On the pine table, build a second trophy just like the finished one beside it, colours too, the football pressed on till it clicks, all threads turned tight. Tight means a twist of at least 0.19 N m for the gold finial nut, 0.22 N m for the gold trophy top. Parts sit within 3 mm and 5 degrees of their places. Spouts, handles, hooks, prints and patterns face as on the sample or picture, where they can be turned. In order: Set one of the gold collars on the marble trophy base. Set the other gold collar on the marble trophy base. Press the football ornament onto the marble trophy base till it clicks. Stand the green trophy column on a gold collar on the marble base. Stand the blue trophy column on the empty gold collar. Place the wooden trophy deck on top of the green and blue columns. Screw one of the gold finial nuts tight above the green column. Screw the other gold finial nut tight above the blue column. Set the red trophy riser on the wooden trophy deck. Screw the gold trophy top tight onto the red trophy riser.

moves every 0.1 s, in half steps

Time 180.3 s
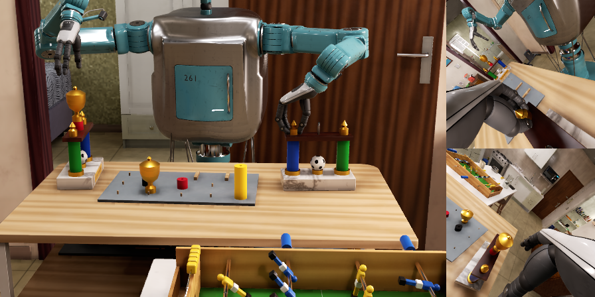C516 R389573734500600500480500402096t515488623i521606624m504606625e355563807 L549611692500600500591500460015t516469624i525439625m507438626e596559743

L500500500502624500500t499476491m498514494
L500500500502624500500e398492441
L500500500502624500500
L500500500500620498500t499481493i498508497m500511495e431468473
L500500502500598498500t500493498i499503499m500504498e454458485
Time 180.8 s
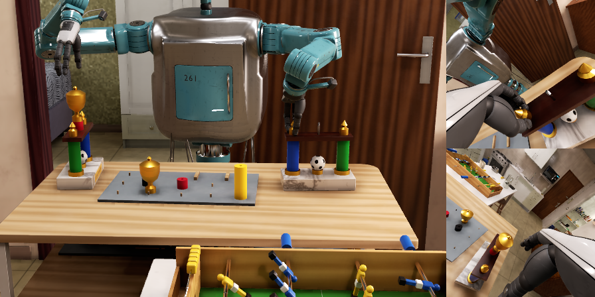C516 R389573734500600500480500402096t515488623i521606624m504606625e355563807 L549611692499600500505500400015t515469624i525439625m506439626e574556730

L500500502502568498500t501501500i500499500m500499500
L500500500502536500500t501501500m500499500
L500500500500514500500t501501500i500498500m500498500
Lt500501500i500497500m500498500
Lt500503500i500496500m500496500
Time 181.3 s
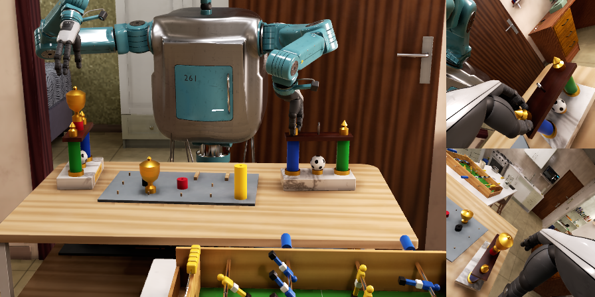C516 R389573734500600500480500402096t515488623i521606624m504606625e355563807 L549611692500600500472500404021t516472625i525437625m506436626e571553729

Lt500503500i500497500
L500500500500490500500
L500500500500470500500t499500500m501499500e502500500
L500500500500442500500
L500500500500410500500
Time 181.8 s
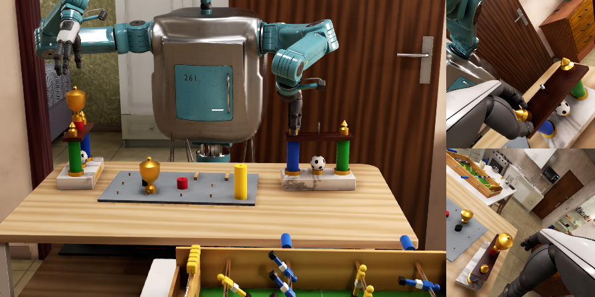C516 R389573734500600500480500402096t515488623i521606624m504606625e355563807 L549611692500600500493500400026t515474625i525434625m506433626e572553729

L500502500500386500500t500499500e557508521
L502500498500378500500i499499500m500501499
L502498498500378500500e592496550
L500498500500376500500
L500500500500376500500e599492575
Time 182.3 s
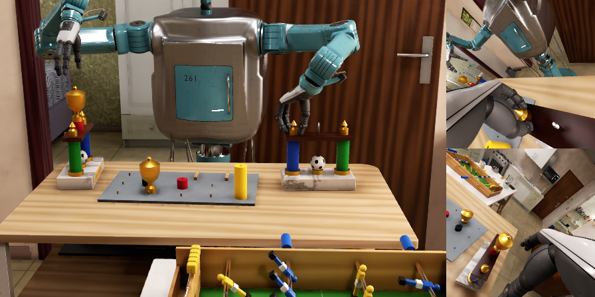C516 R389573734500600500480500402096t515488623i521606624m504606625e355564807 L549611691501600500585499447025t515473625i524433625m507433625e592554740

L500500500498376500500
L500500500498382502500
L500498502498396502500e562498571
L500498500498406500500
L498498500498412500500
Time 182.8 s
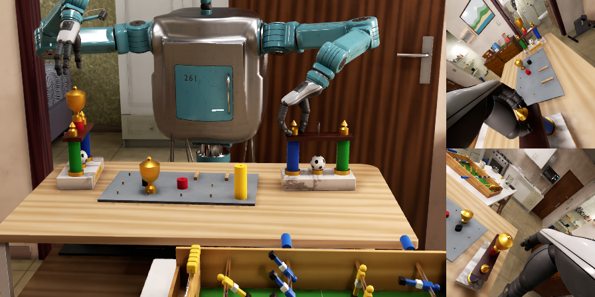C516 R389573734500600500480500402096t515488623i521606624m504606625e355563807 L550611691501600501590498543025t515473625i524433625m507433625e609553758

L498500502498416502500
L498500502500420502500e517506521
Re500502500 L500500500500418500500e506516507
L500500498500412500500
L502500498498408500500
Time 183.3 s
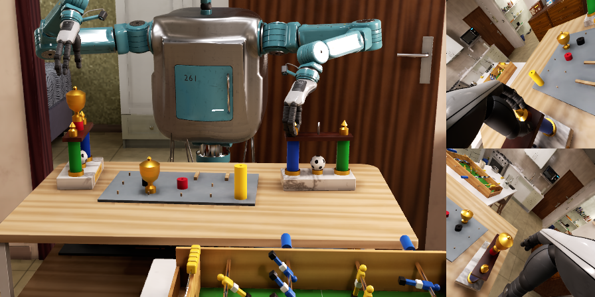C516 R389573734500600500480500402096t515488623i521606624m504606625e355564807 L550611692500600501536499593025t515473625i524433625m507433625e612555762

L500498498498398500500
L500498498500388500500
L500500498500380498500
L502500500500376498500
L500500500500376498500e412490422
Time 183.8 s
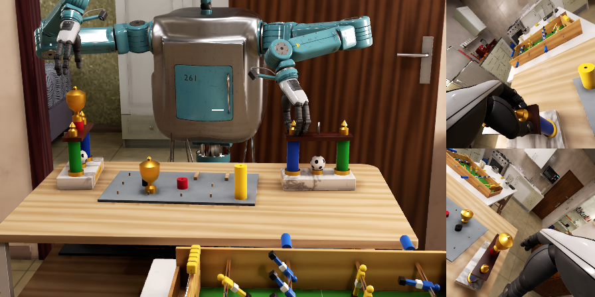C516 R389573734500600500480500402096t515488623i521606624m504606625e355564807 L550611691500600500441499581025t515474625i524433625m507433625e599551746

L500500502500376498500e408488431
L498502502502376498500e405466444
L500500502502378498500t500498499m500501500e410458457
L500498500500398498500i500504500m500504500e431474471
L500500500500430500500t500499500e454482483
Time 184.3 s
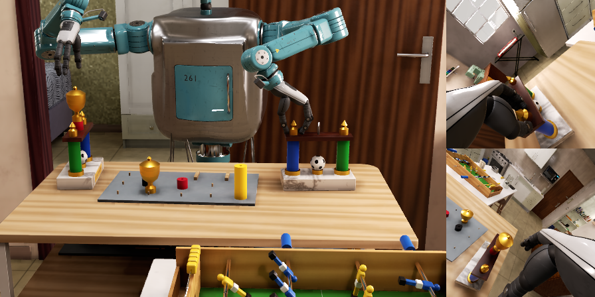C516 R389574734500600500480500402096t515488623i521606624m504606625e355564807 L550611692500600500401500488024t515473624i524434625m507435625e577545733

L500500500500478500500t501500500i500504500m500504500
L500498500500524500500i500504500m500504500
L502500500500568500500i500504500m500504500
L502500498500602502500i500504500m500505500
L500500498500620502500t500492498i500502499m500502499
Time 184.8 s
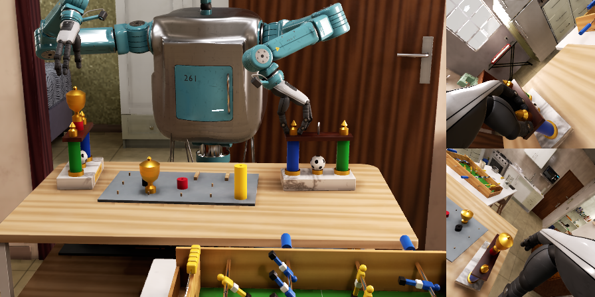C516 R389573734500600500480500402096t515488623i521606624m504606625e355564807 L550611692500600500402500519019t516474624i524439626m506440625e581542736

L500500498500622500500t501483495i499506497m500505497
L498500500500622500500t502475492i498510496m499509495
L498500500500622500500t501476492
L500500500500622502500i498511496m499511495
L500500500500620500500
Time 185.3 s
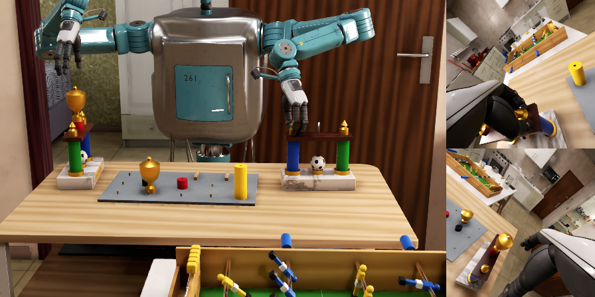C516 R389573734500600500480500402096t515488623i521606624m504606625e355564807 L549611691500600501473499596016t516470624i524439625m506440625e604547753

L500500500500610500500
L500498498500596502500
L502500498502588502500
L502500500500586500500
L500498500500584500500
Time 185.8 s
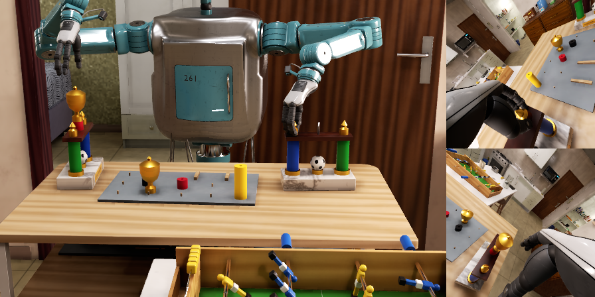C516 R389573734500600500480500402096t515488623i521606624m504606625e355564807 L549611691500600500558499582015t516470624i524439625m505440625e612554763

Re500502500 L500498498500584500500e490514482
L500498498500588500500e481524467
Re498496502 L500500500500594500500e468528452
L500500500502604500500
L500500500502614500500t499479493
